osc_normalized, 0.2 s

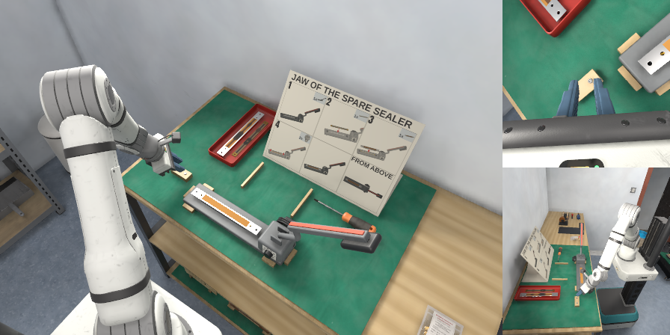R 502 324 86, 46 -13 -88, -61 -76 -21, 20. Base. Camera 31 -288 978, 51 36 -78, 55 -84 -3

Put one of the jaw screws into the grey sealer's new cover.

[0.021, 0.133, -0.070, -0.219, 0.011, 0.601, 0.63, 0.000, 0.000, 0.000]
